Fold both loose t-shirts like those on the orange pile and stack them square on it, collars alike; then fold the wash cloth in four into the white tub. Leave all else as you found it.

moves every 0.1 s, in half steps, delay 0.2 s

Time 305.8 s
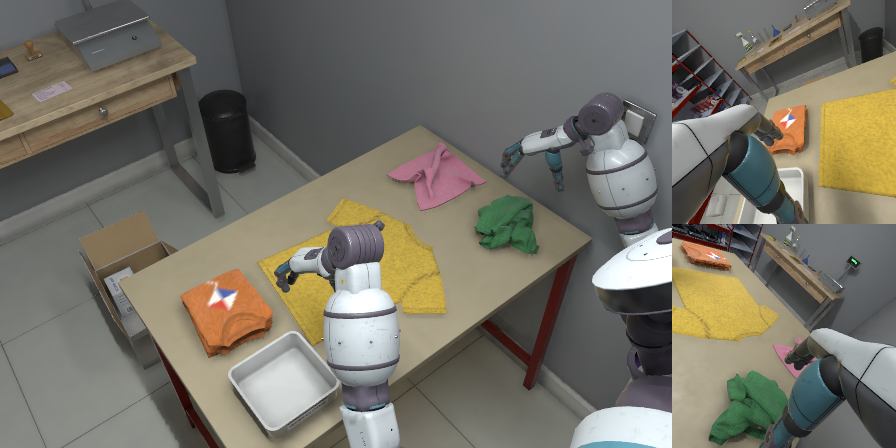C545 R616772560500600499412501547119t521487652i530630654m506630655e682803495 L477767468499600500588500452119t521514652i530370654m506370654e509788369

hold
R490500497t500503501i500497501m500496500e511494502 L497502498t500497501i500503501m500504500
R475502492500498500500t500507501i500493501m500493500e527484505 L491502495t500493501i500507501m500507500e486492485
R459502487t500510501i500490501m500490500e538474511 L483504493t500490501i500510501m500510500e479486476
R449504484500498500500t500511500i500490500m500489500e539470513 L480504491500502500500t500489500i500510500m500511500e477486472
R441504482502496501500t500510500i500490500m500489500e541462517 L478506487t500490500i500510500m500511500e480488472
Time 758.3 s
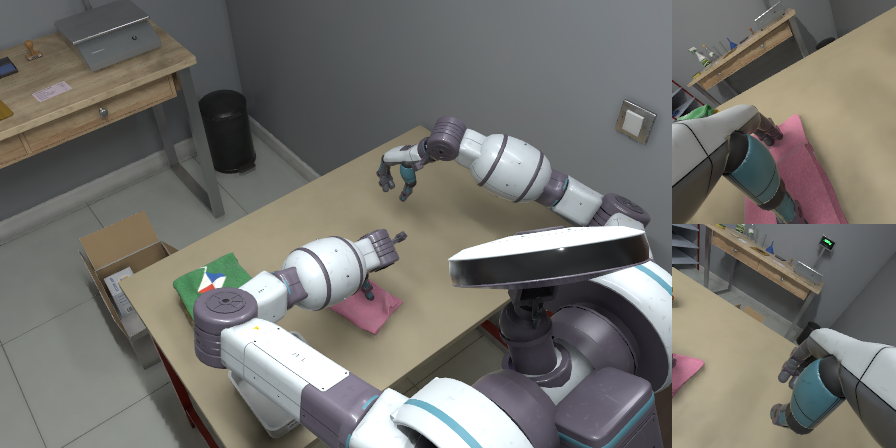C545 R527784567491599495432497573036t522530653i530586654m506586655e652765510 L493819517499600502576502436119t521515651i530370653m506370655e439729418

L496494502492500490500e497490498
L492492505492500490500t500499500
L490494508493500491500
L483496513
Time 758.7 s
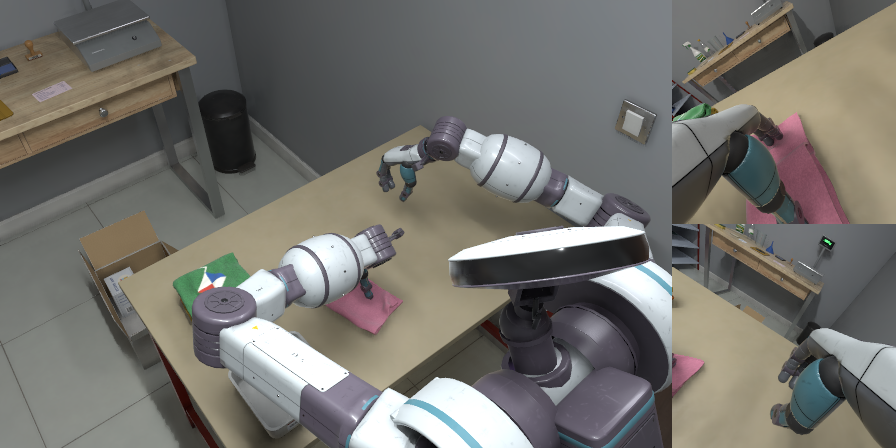C545 R527784567491599495432497573036t522530653i530586654m506586655e652765510 L492817517504600497576495436119t521513652i530370653m506370655e438727417

L477500519t500501500
L474502520
L473500522m500499500
L474500520e502494504
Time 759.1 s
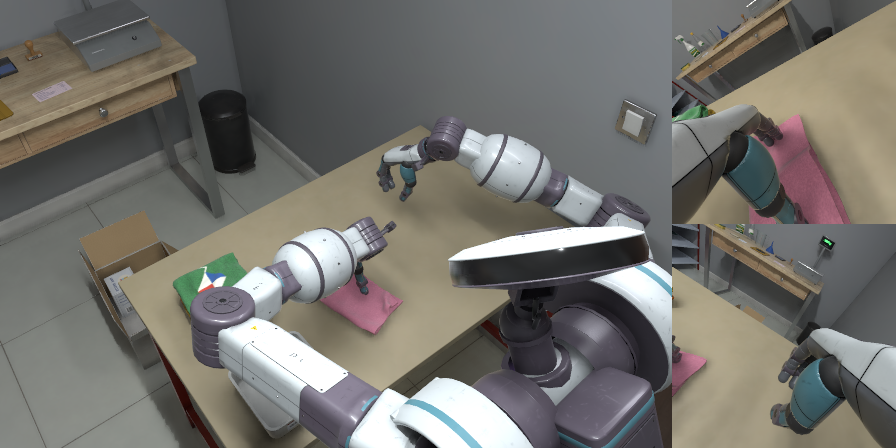C545 R527784567491599495432497573036t522530653i530586654m506586655e652765510 L488817521505600496576493436119t521514652i530370653m506371655e438727417

L477500519
L482500515
L487500511
L494494506502500501500
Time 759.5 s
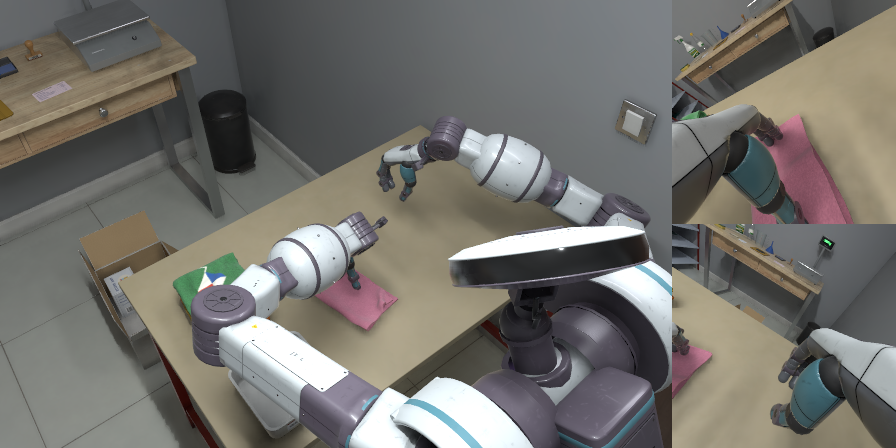C545 R527784567491599495432497573036t522530653i530586654m506586655e652764510 L484817525505600496576493436119t521514652i530370653m506370655e439727417

L500488500504500505500m500498499
L504484498506500506500
L505484496506500506500m500499500
L504490498504500505500m500501500
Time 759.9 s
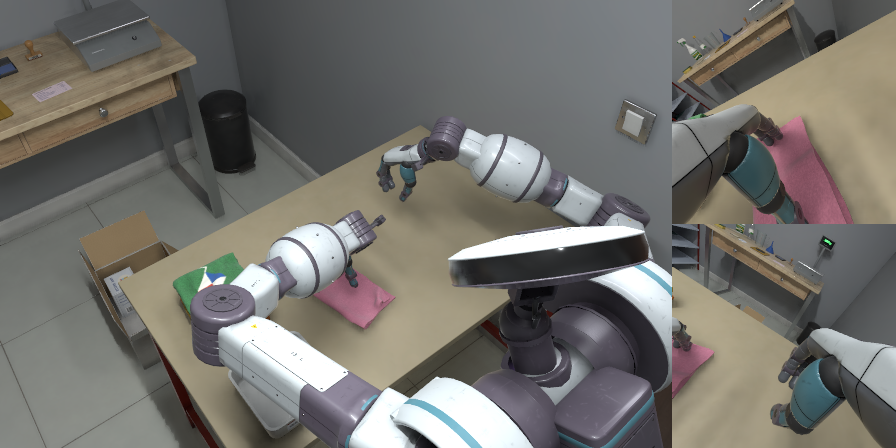C545 R527784567491599495432497573036t522530653i530586654m506586655e652765510 L483815525503600498576497436119t521514652i530370653m506369654e438726417

hold
Lm500501500
hold
hold
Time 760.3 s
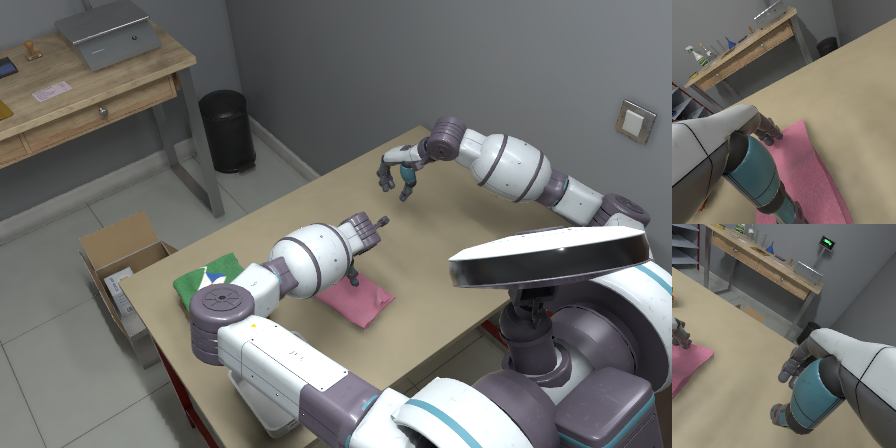C545 R527784567491599495432497573036t522530653i530586654m506586655e652765510 L484814525501600500576500435119t521514652i530370653m506370654e438725417

hold
hold
L501500498
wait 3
L501500498t500497501i500508501m500504500
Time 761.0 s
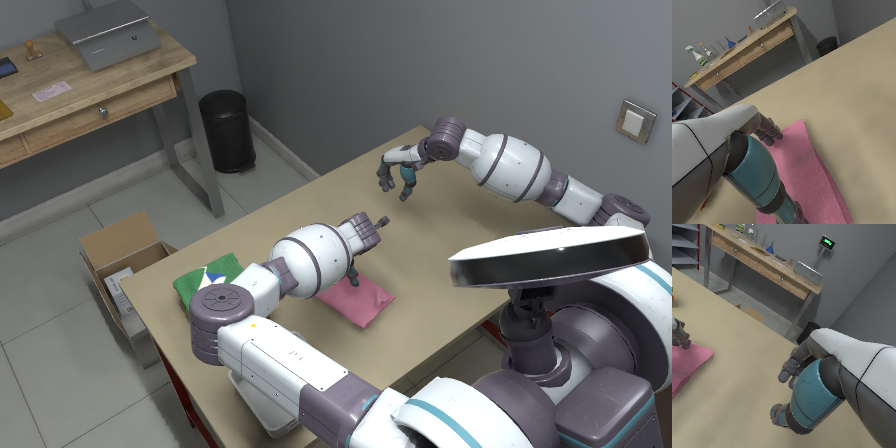C545 R527784567491599495432497573036t522530653i530586654m506586655e652765510 L484814525501600500576500435119t521514652i530370653m506370654e438725417

L503500495t500494501i500512501m500508500
L504502493t500490501i500513501m500511500
L506502494t500489500i500511500m500511500
L505502496t500489500i500510500m500511500
L505500496500502500500t500490500i500511500m500511500
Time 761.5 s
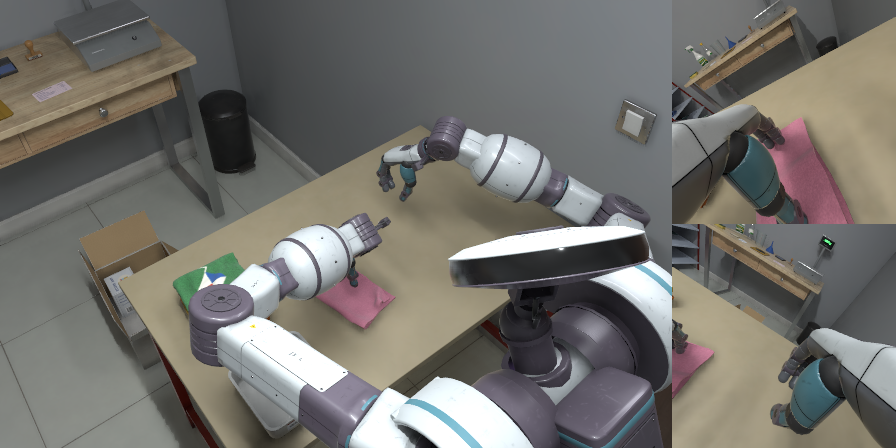C545 R527784567491599495432497573036t522530653i530586654m506586655e652765510 L485814523501600500576500435100t522504653i529385654m506381654e438726417

L506500494t500490500i500511500m500511500e498492499
L504500493t500489500i500511500m500511500
L506500494501500503500t500489500i500505500m500511500
L506502494t500490500i500505500m500505500
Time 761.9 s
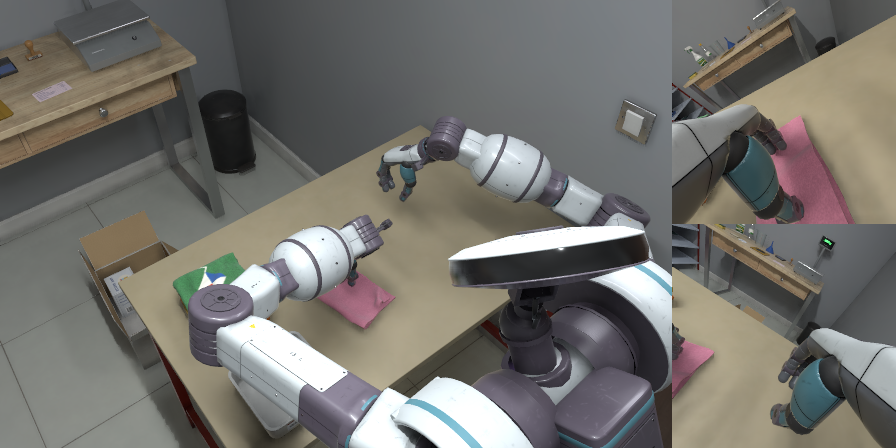C545 R527784567491599495432497573036t522530653i530586654m506586655e652765510 L486814522501600500576500435073t522491653i529399654m506395654e438725417

L505502496t500496500m500505500
L503500495500502500500t500497500
L506500494t500499500m500501500
L506500494t500492500i500506500m500502500
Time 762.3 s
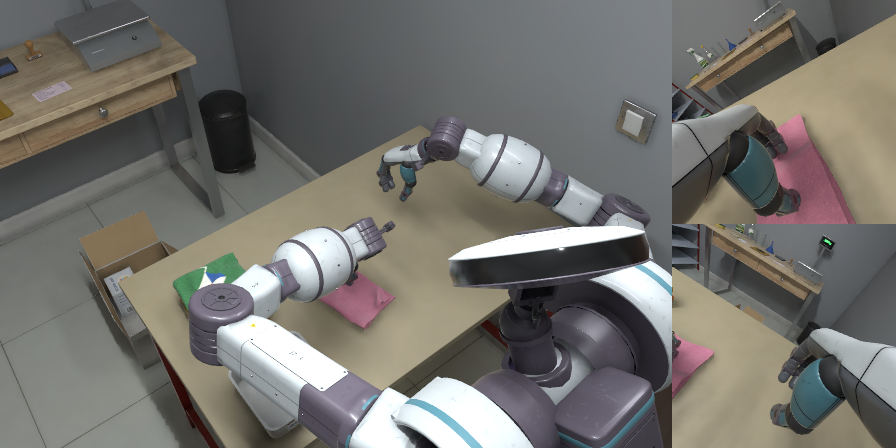C545 R527784567491599495432497573036t522530653i530586654m506586655e652765510 L486814521499600501576501434059t522483653i529404654m506402654e438725416

L506502494t500498500i501500500m500501500
L505502496502500501500t500495500i500502500m500502500
L505502496t500502500i500497500m500500501
L504500493t500502500i500498500
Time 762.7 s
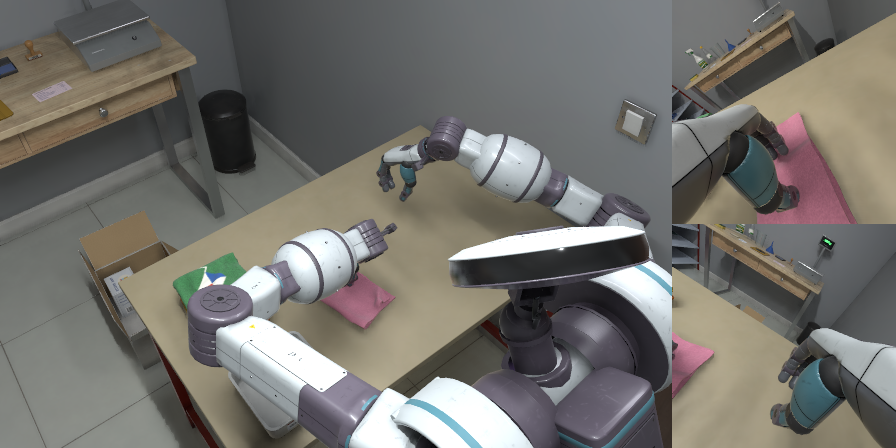C545 R527784567491599495432497573036t522530653i530586654m506586655e652765510 L488814520499600502575502434052t522478653i530406654m506404654e437725416

L504500493
L503500495500502500500
L504504498m500500499
L501508498
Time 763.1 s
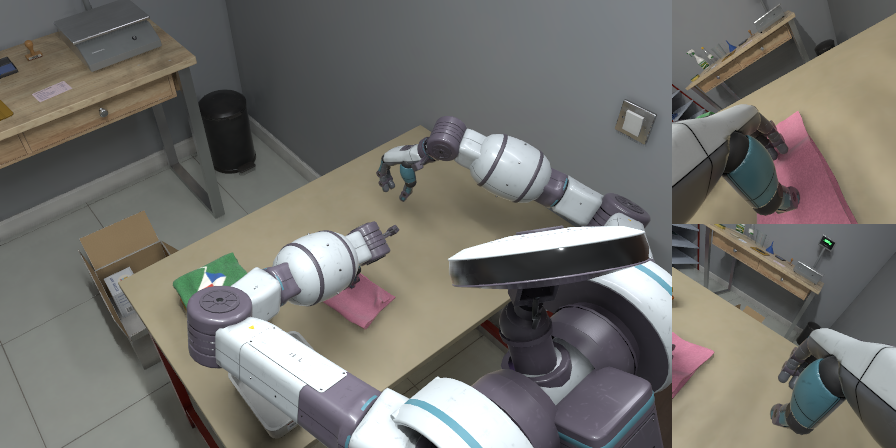C545 R527784567491599495432497573036t522530653i530586654m506586655e652765510 L488815519499600502575502434056t521480653i530404654m506403655e437726416

L500512500
L500514500
L500514500e504502505
L500512500
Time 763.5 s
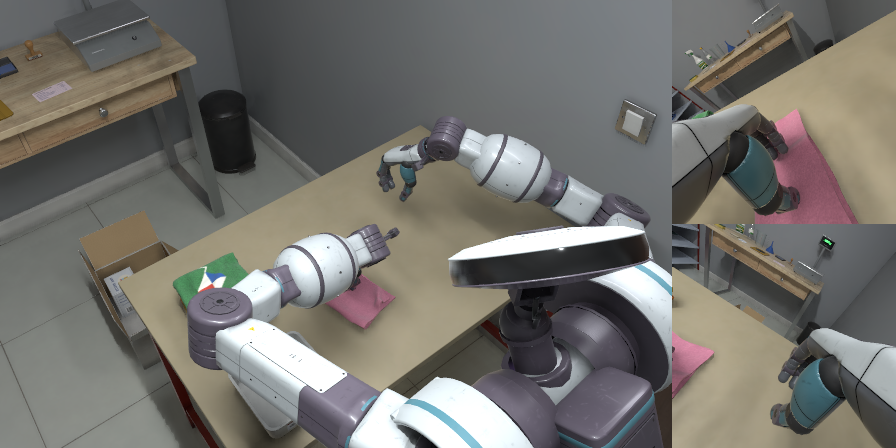C545 R527784567491599495432497573036t522530653i530586654m506586655e652765510 L489817519499600502575502433056t521480653i530404654m506403654e437727416

L500508500
L500508500
hold
hold
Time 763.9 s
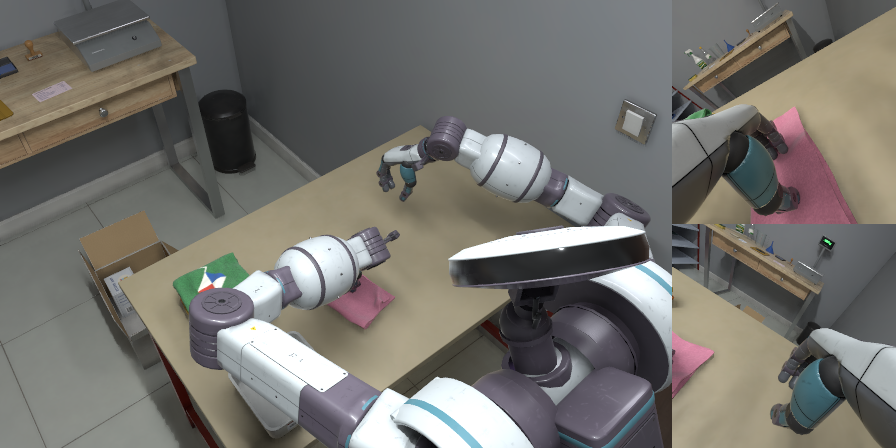C545 R527784567491599495432497573036t522530653i530586654m506586655e652764510 L489818519499600502575502433056t521480653i530404654m506403654e438727416

Lm500500501
hold
Lt500498500i500501500m500501500
Lt500495500i500505500m500504500
Lm500505500
Lt500495500m500505500
Lt500496500i500504500m500505500
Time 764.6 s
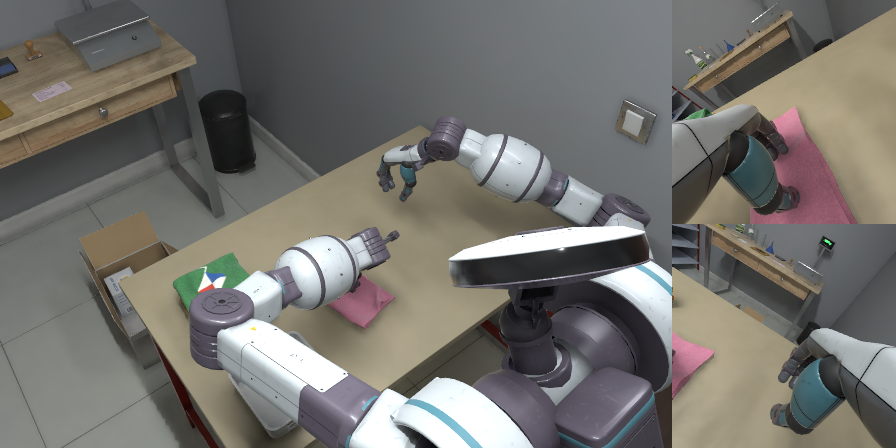C545 R527784567491599495432497573036t522530653i530586654m506586655e652765510 L489818519499600502575502433050t521478653i530407654m506407654e438727416

Lt500496500i500504500m500505500
Lt500496500i500504500m500505500
Lt500496500i500504500m500505500
Lt500495500i500504500m500505500
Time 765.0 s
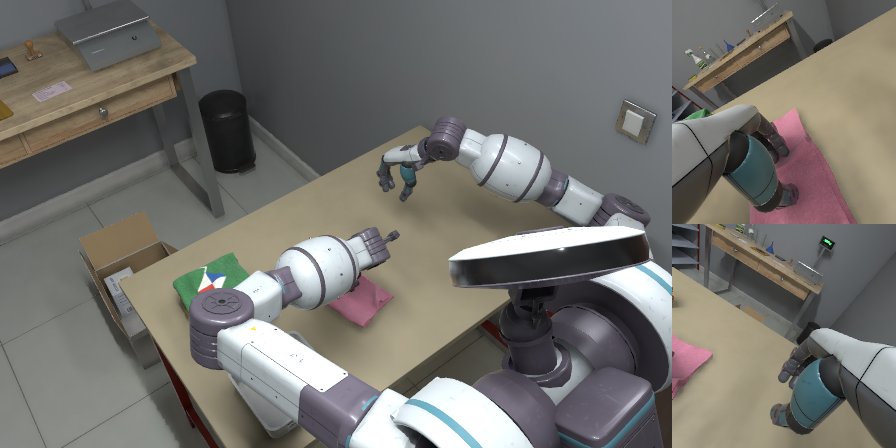C545 R527784567491599495432497573036t522530653i530586654m506586655e652765510 L489818519499600502575502433042t521474653i530412654m506412654e438727416

Lt500495500i500504500m500505500
Lt500495500i500504500m500505500
Lt500495500i500504500m500505500
Lt500494500i500504500m500505500
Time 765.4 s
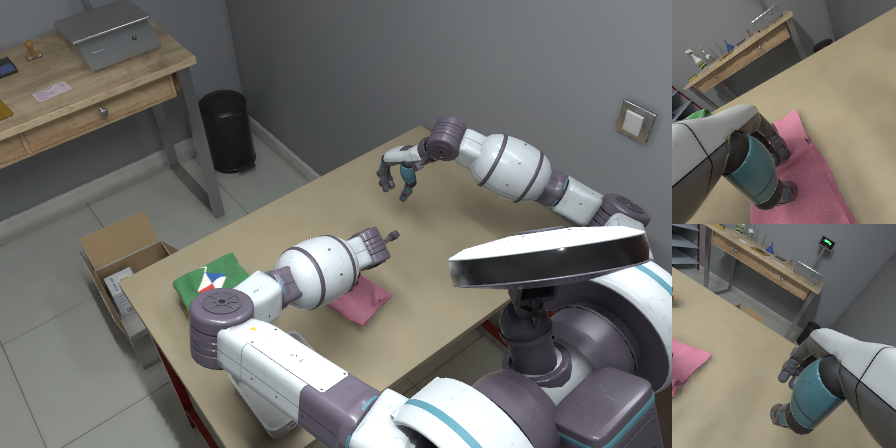C545 R527784567491599495432497573036t522530653i530586654m506586655e652764510 L489818519499600502575502433031t521470654i530417654m506418655e438727416

Lt500494500i500504500m500505500
Lt500494500i500504500m500505500
Lt500493499i500505500m500506499
Lt500492499i500505500m500506499
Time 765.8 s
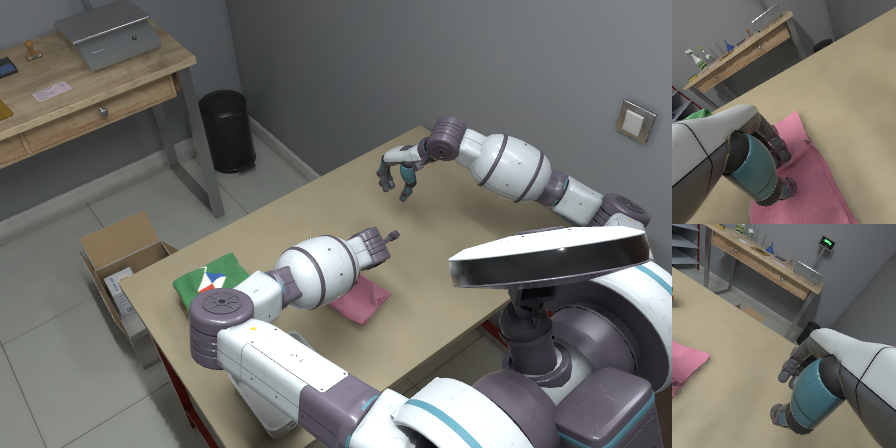C545 R527784567491599495432497573036t522530653i530586654m506586655e652764510 L489818519499600502575502433024t521466654i530421655m506423655e438727416

Lt500492499i500505500m500506500
Lt500498500i500506500m500505500
Li500506500m500506500
Lt500499499i500507499m500507499
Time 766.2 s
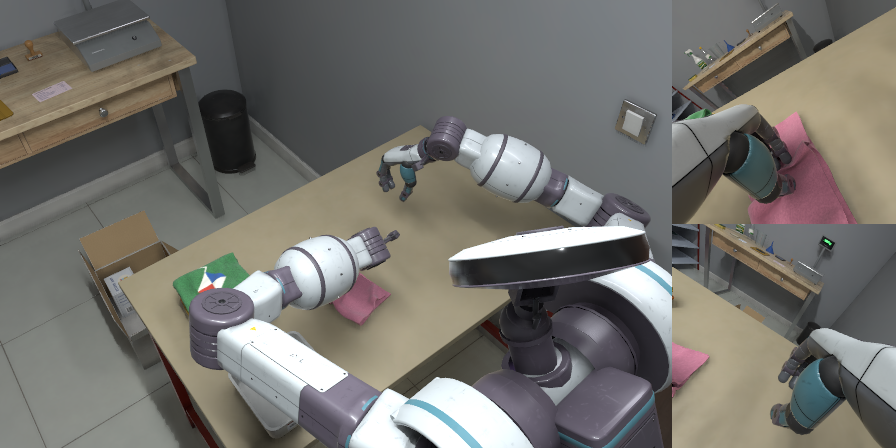C545 R527784567491599495432497573036t522530653i530586654m506586655e652764510 L489818519499600502575502433016t521463654i530426655m506427656e438727416

Li500508499m500507499
Li500507499m500507499
Li500505500m500506500
Li500505500m500506500
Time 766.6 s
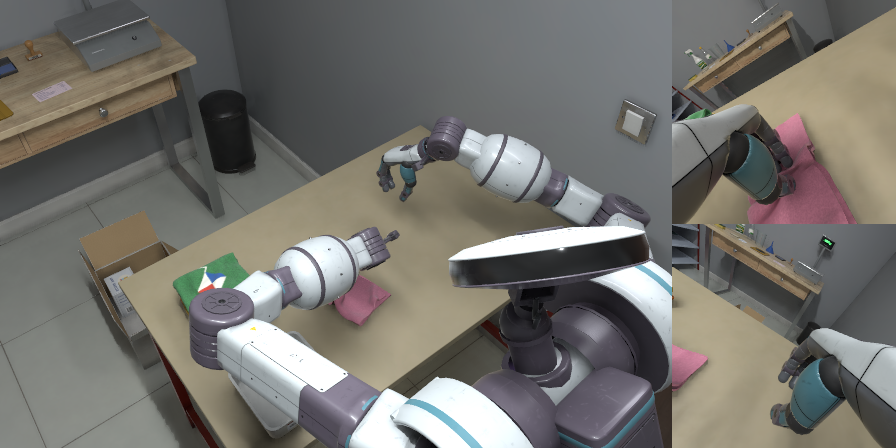C545 R527784567491599495432497573036t522530653i530586654m506586655e652765510 L489818519499600502575502433009t521463653i530433655m506434655e438727416

Li500506500
Lt500493499i500504499m500503498
Lt501486497i500507497m500505497
Lt502479495i499510496m500507496
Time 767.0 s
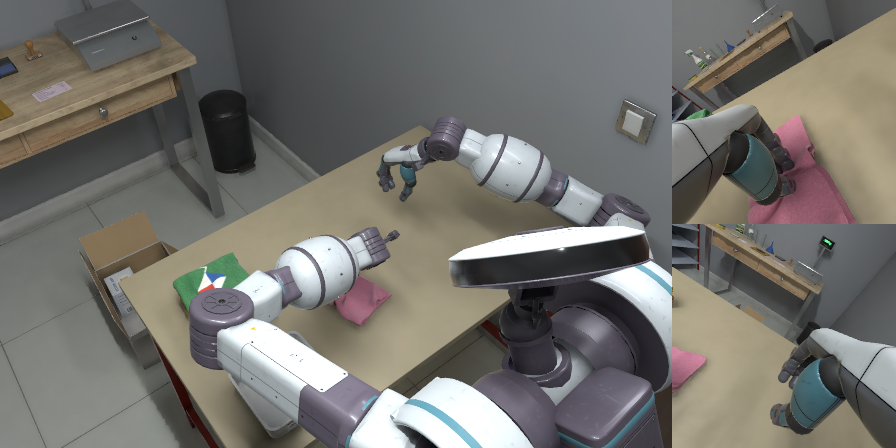C545 R527784567491599495432497573036t522530653i530586654m506586655e652764510 L489818519499600502575502433005t521464654i530438655m506438656e438727416

Lt502478494
Li500509496m501507497
L501500498i500509496
L501492498
L500482500
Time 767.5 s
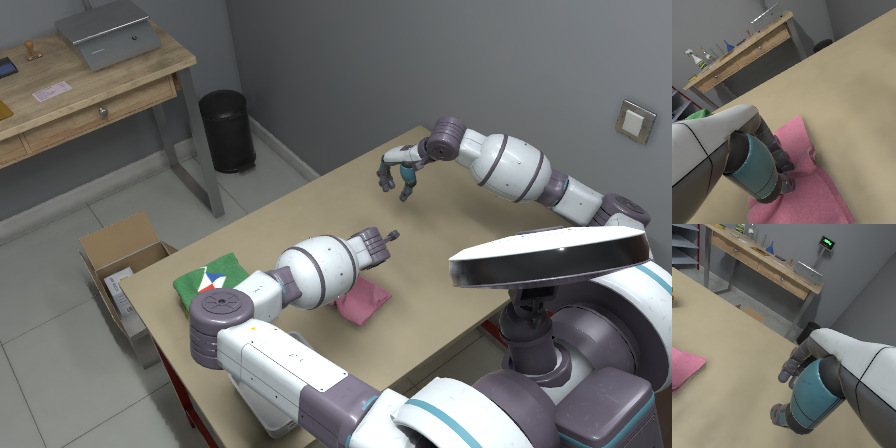C545 R527784567491599495432497573036t522530653i530586654m506586655e652765510 L489818519499600502575502433002t521462654i530441654m506439655e438727416

L500474500t502479494
L500466500
L500460500e495472497
L500458500500502500500e495468497
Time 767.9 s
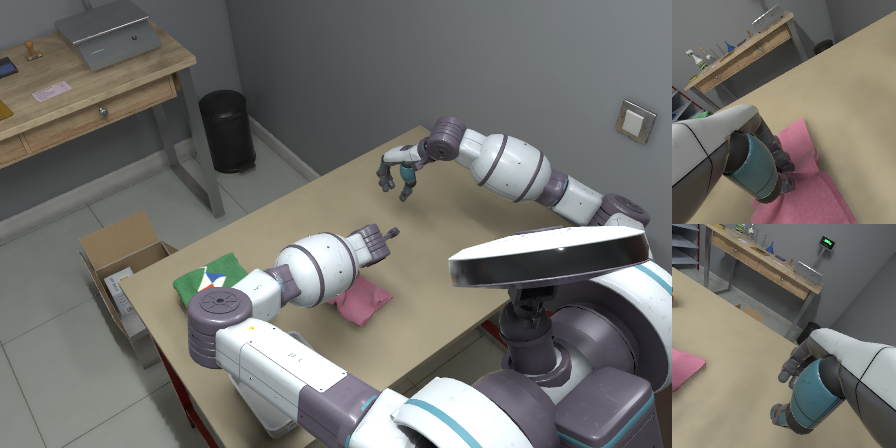C545 R527784567491599495432497573036t522530653i530586654m506586655e652765510 L489814519499600502575502433001t521462654i530441653m506439655e437725415

L501458498500504500500
L501456498500506500500
L500456496500508500500
L500456496500508500500e489470487
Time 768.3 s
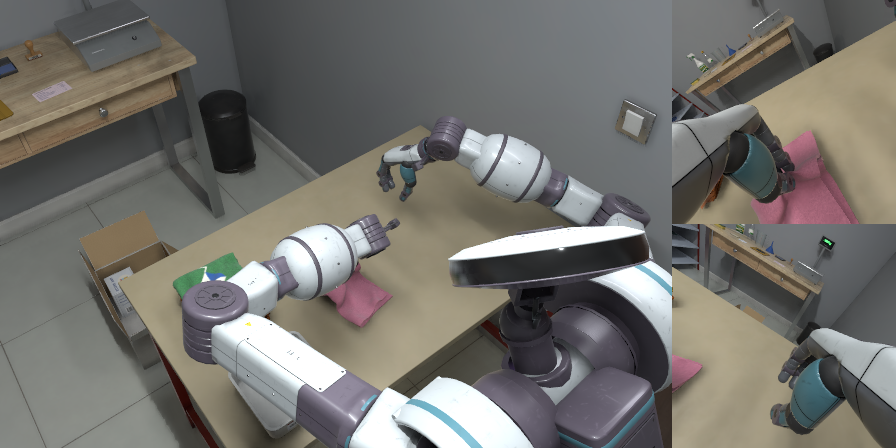C545 R527784567491599495432497573036t522530653i530586654m506586655e652765510 L489805519499600502573502432001t521461654i530441653m506440655e435719414

L499458495500506500500e493470491
L500462496498508499500e491474488
L499466495498514499500e490478485
L498468492500520500500
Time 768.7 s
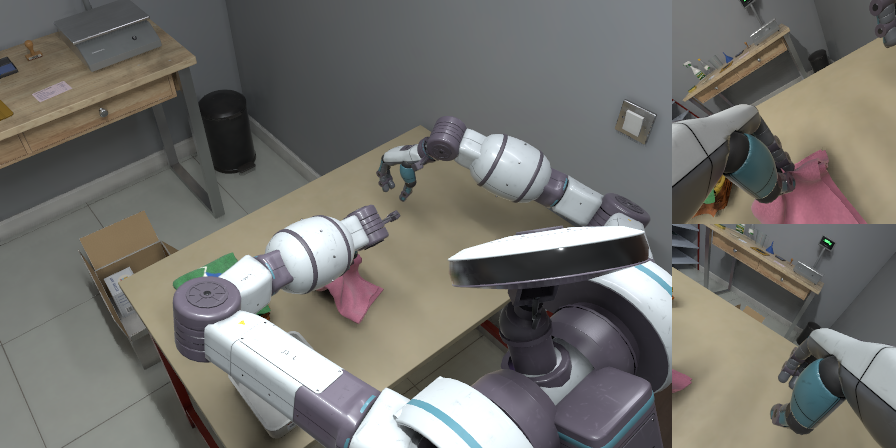C545 R527784567491599495432497573036t522530653i530586654m506586655e652765510 L489796517499600502569502428001t521461654i530441653m506440655e433714412

L498472487500526500500
L499474486500530500500
L498474483498532499500
L501476479498532499500e478480462
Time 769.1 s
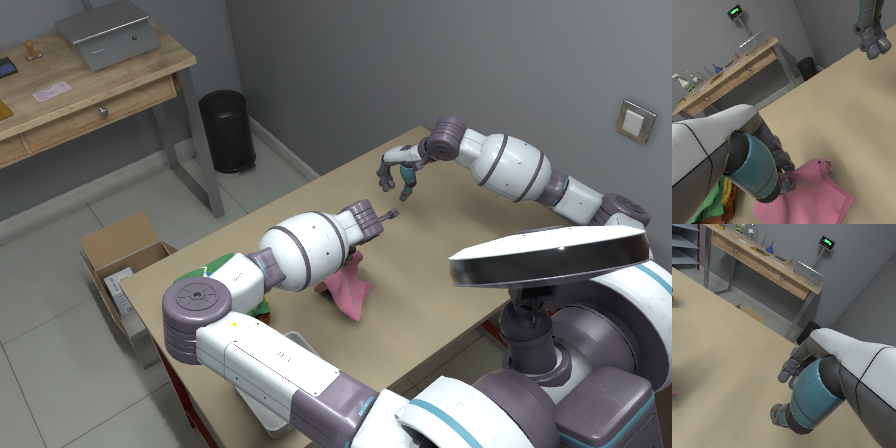C545 R527784567491599495432497573036t522530653i530586654m506586655e652764510 L488790516499600502558502418000t522461654i530441653m506440655e429710406

L497478477499530497500e475478455
L498480476501530498500
L498484476499528497500
L499488478498526499500
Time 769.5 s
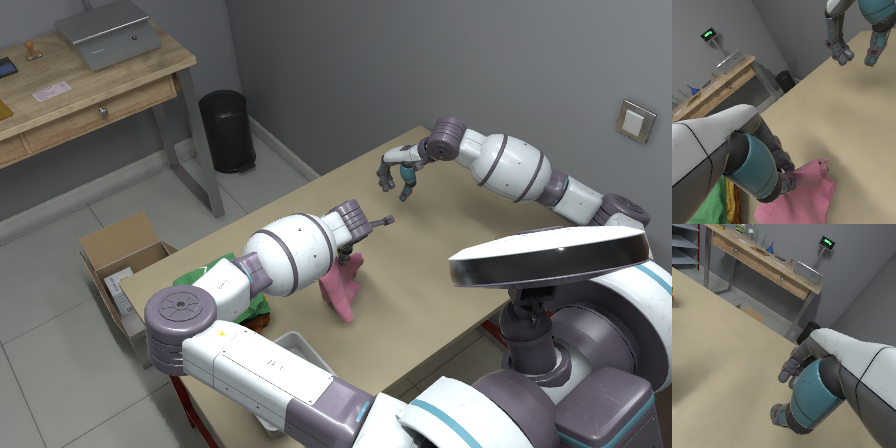C545 R527784567491599495432497573036t522530653i530586654m506586655e652765510 L488786511500600501538501408000t522461654i530441653m506440654e425706398

L499490481498520499500
L499494486500514500500
L500496493501508498500
hold
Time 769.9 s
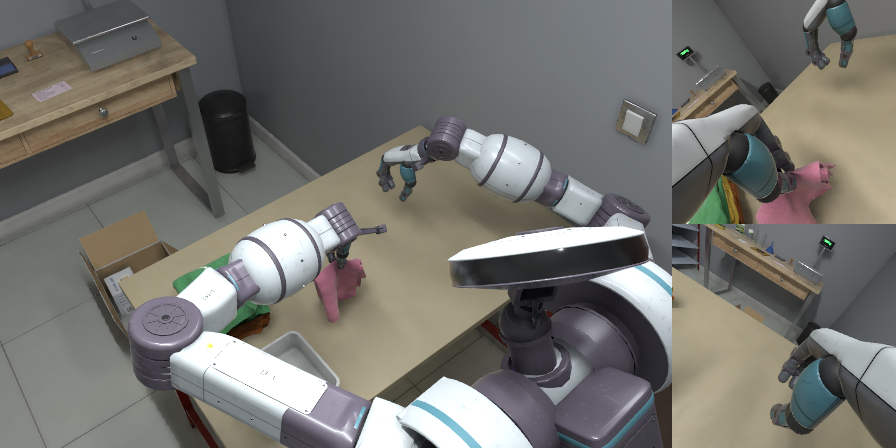C545 R527784567491599495432497573036t522530653i530586654m506586655e652765510 L488783507500600500522500402000t523461654i530441653m506441654e422705392

hold
hold
hold
hold
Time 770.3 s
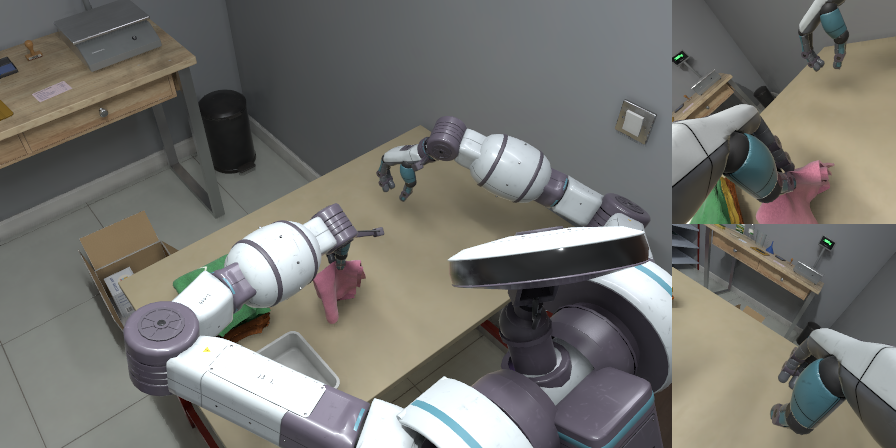C545 R527784567491599495432497573036t522530653i530586654m506586655e652765510 L488783506500600501520500402000t523461654i530441653m506441654e422705391

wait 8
L504500493500506500500
L508500486500512500500e495492488
L509500480500516500500
L511500477500520500500
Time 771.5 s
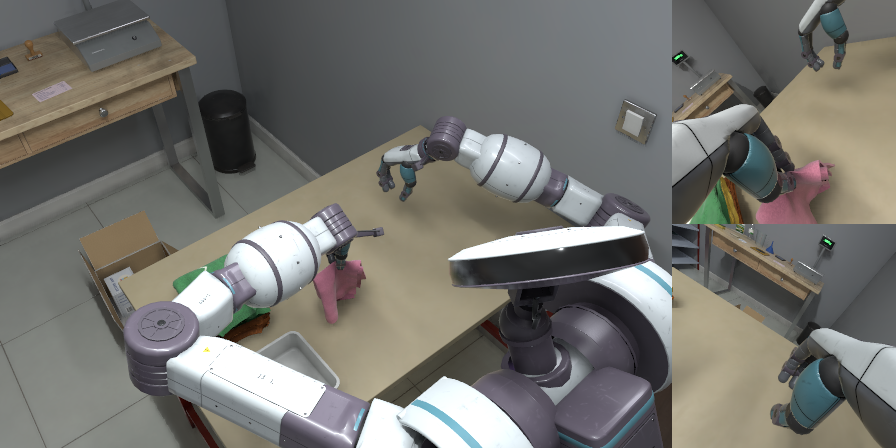C545 R527784567491599495432497573036t522530653i530586654m506586655e652765510 L489783505500600500516500401000t523461654i530441653m506441654e421704390

L512504472500524500500
L511502469500526500500
L510502467500526500500
L511502465500528500500t500479494e491488472
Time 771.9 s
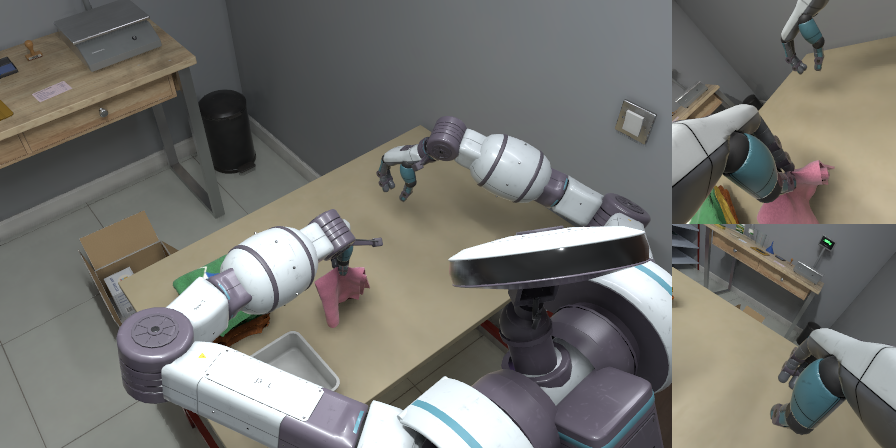C545 R527784567491599495432497573036t522530653i530586654m506586655e652765510 L491783500500600501500501400000t523461654i530441653m506441654e419704385

L507502465500528500500
L506500466500528500500
L504502465499528497500
L504502465499528497500i499509496
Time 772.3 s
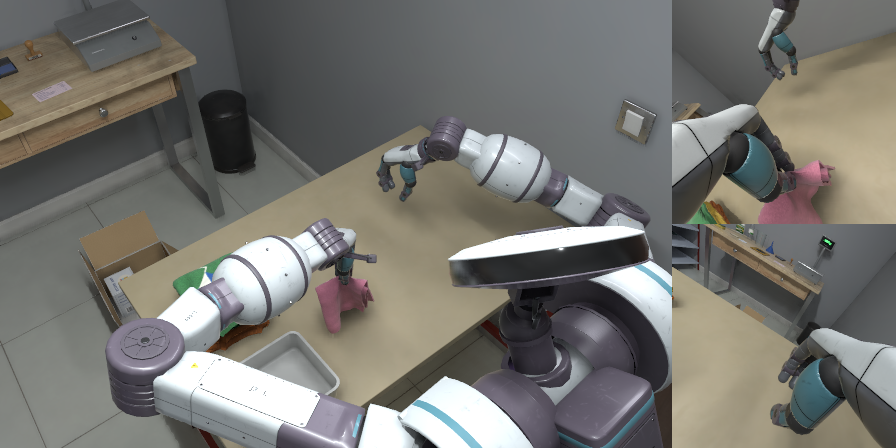C545 R527784567491599495432497573036t522530653i530586654m506586655e652765510 L493784492499600501480501402000t523461654i530441654m506442654e417702378

L502502464498528499500
L502502464500528500500
L501502463500528500500e494492471
L498504460498528499500e494492471
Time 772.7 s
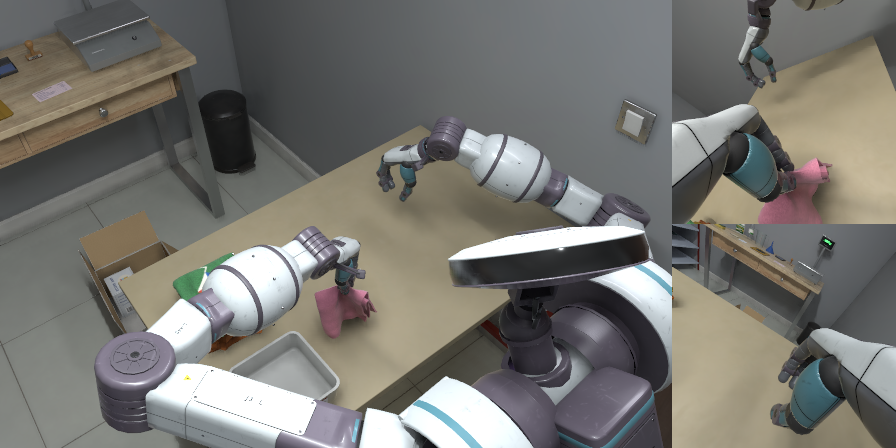C545 R527784567491599495432497573036t522530653i530586654m506586655e652765510 L493784486500600501463501407000t523461654i529441653m506442654e415702372

L497502459500528500500
L495506458498528499500
L489500459500528500500
L488504458498528499500
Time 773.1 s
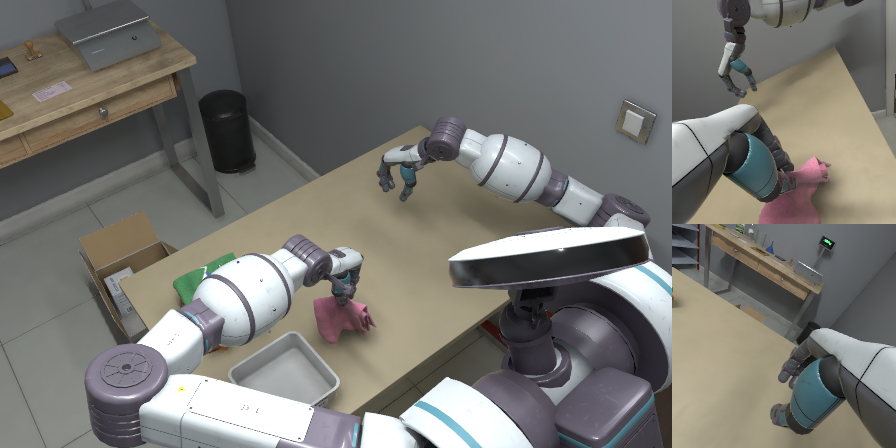C545 R527784567491599495432497573036t522530653i530586654m506586655e652765510 L493785477500600501445501417000t523461654i528441653m506442653e413702365

L484506460498528499500e492514463
L477506463498526499500
L472508465499520502500
L467512465499514502500
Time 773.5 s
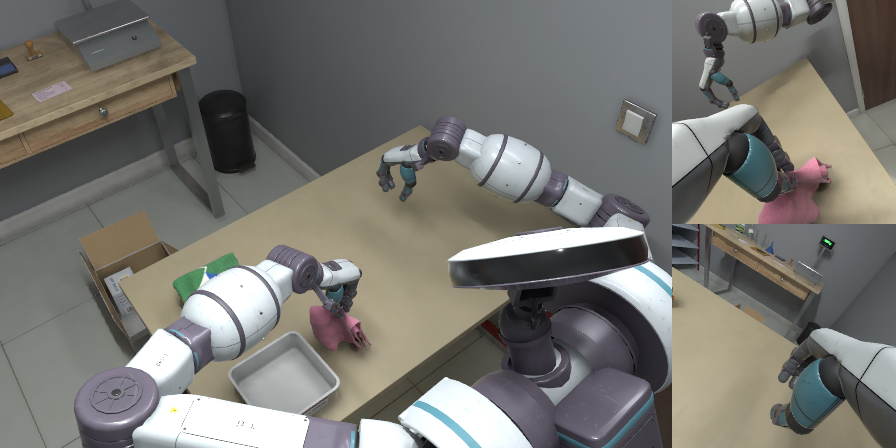C545 R527783567491599495432497573036t522530653i530586654m506586655e652764510 L490786469500600501429501430000t523461654i528441653m506443653e412705357

L463510464498508499500
L460512462498506499500e497512454
L459514464e497508454
L462514466499504502500e497508454
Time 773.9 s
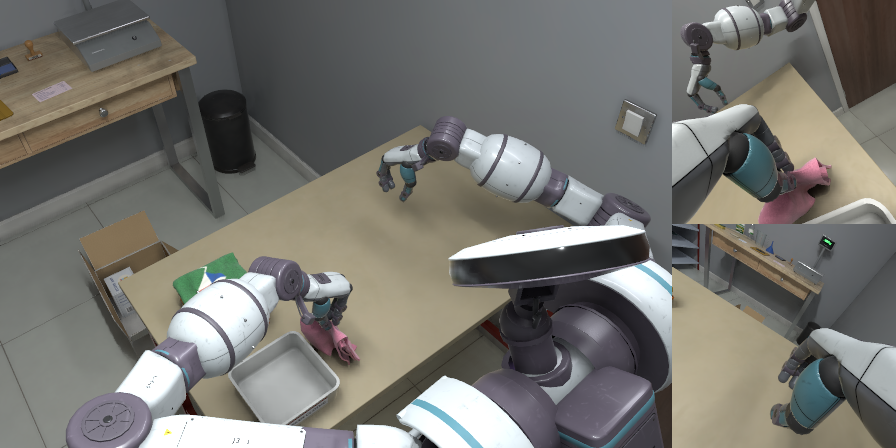C545 R527784567491599495432497573036t522530653i530586654m506586655e652764510 L483788461501600501423501436000t523461654i528441653m506443653e410709347

L466512471500504500500e501512463
L471506478500504500500
L482506487
hold
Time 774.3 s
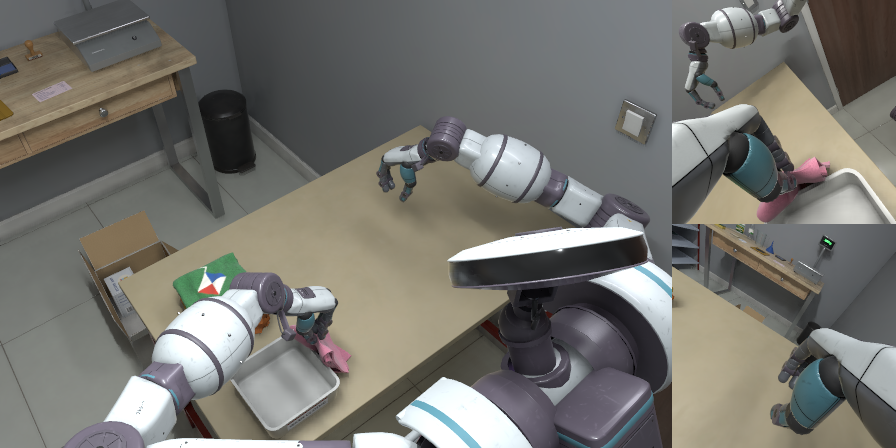C545 R527783567491599495432497573036t522530653i530586654m506586655e652764510 L476790455500600501421501439000t523461654i528441653m506443653e410711339

hold
hold
hold
hold
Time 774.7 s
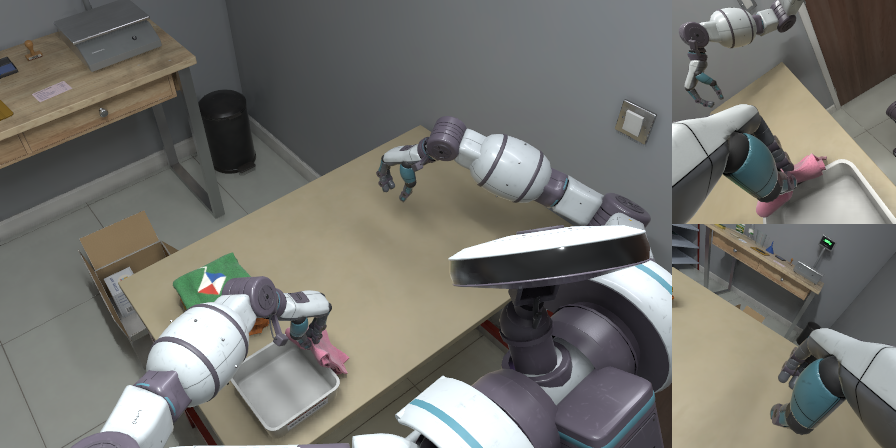C545 R527784567491599495432497573036t522530653i530586654m506586655e652764510 L474791454501600501421501439000t523461654i528441653m506443653e410711338

L498506496
L493512491
L491518488
L490520485
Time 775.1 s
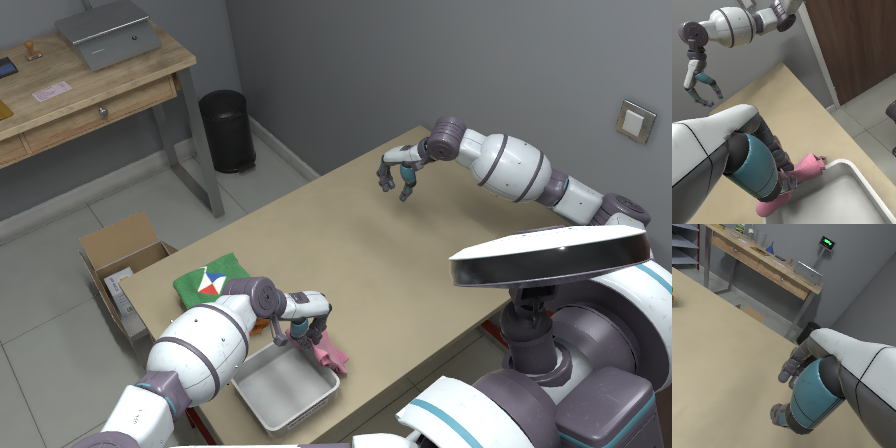C545 R527784567491599495432497573036t522530653i530586654m506586655e652764510 L474792453500600500421501439000t523461654i528441653m506443653e410712338

L489522484
L487522483
L484520484
L484520484
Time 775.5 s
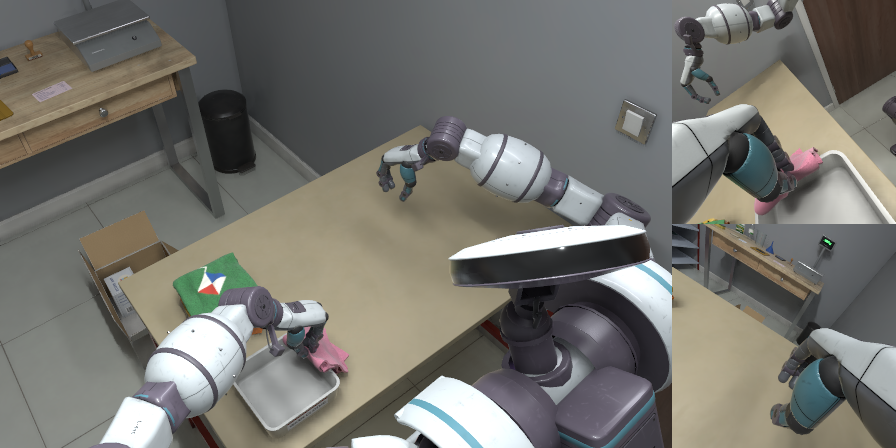C545 R527784567491599495432497573036t522530653i530586654m506586655e652764509 L471796450500600501421501439000t523461654i528441653m506443653e410714334

L484518484499500502500e501500487
L484518484
L482516483
L482518483497502501500
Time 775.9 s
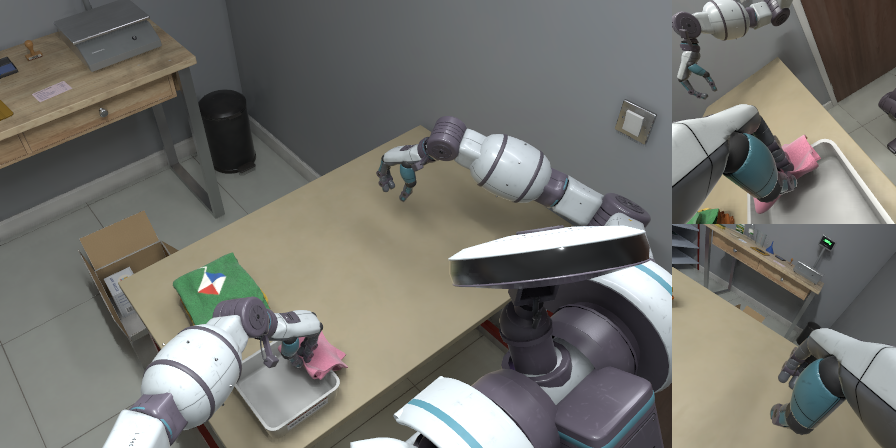C545 R527784567491599495432497573036t522530653i530586654m506586655e652765510 L468800447500600500421500439000t523461654i528441653m506443653e411715331

L481516482
L481514484499500502500
L483512485
L488510488499500502500
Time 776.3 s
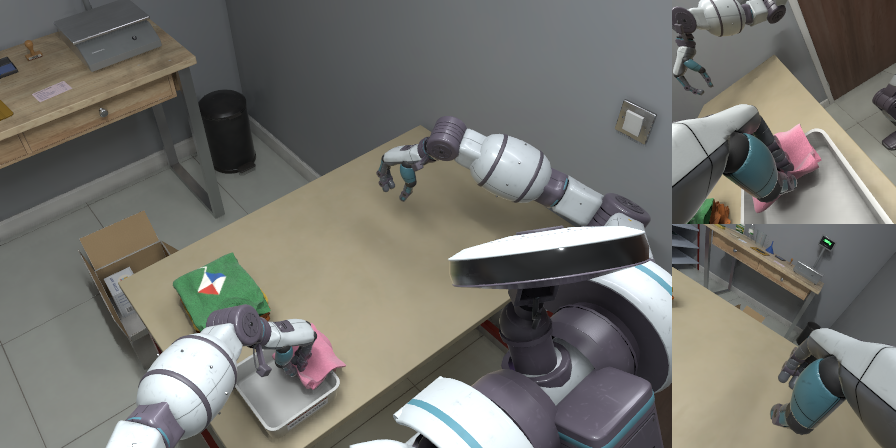C545 R527784567491599495432497573036t522530653i530586654m506586655e652764510 L464804443500600499420499440000t523461654i528441653m506443653e411717327

L492506493
hold
hold
hold
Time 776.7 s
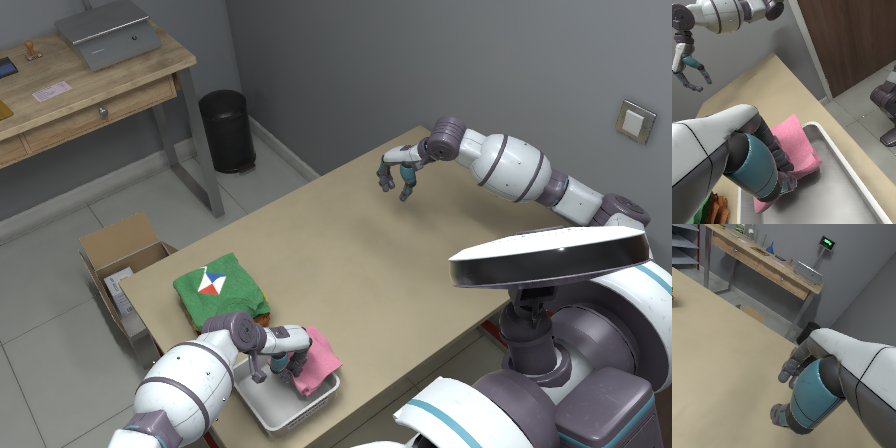C545 R527784567491599495432497573036t522530653i530586654m506586655e652764510 L462805441499600499420499440000t523461654i528441653m506443653e411717325

hold
hold
hold
hold
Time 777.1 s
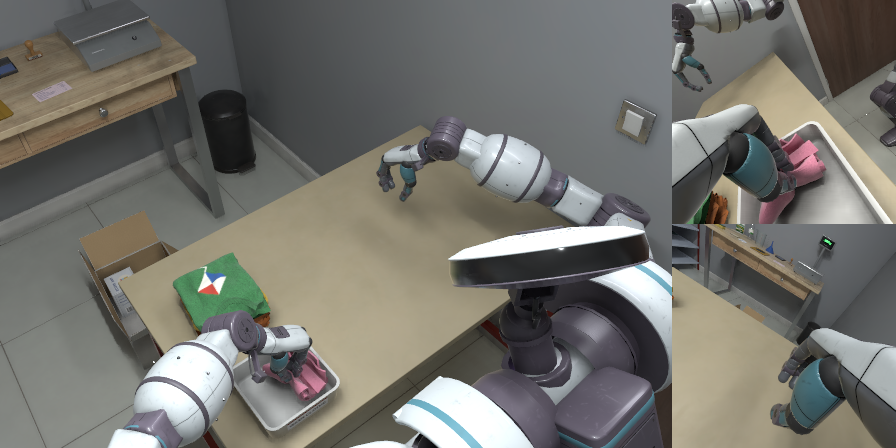C545 R527784567491599495432497573036t522530653i530586654m506586655e652764510 L462805441499600499420499439000t523461654i528441653m506443653e411717325

hold
hold
hold
hold
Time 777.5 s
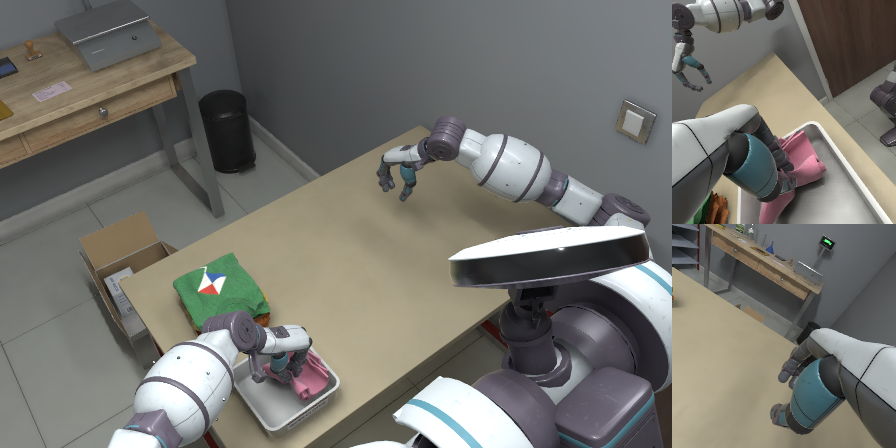C545 R527784567491599495432497573036t522530653i530586654m506586655e652764510 L462805441499600499420498440000t523461654i528441653m506443653e411717325

L493502496
L489504491499500502500
L483506485
L482506483499500502500e502494485
L481508482499500502500
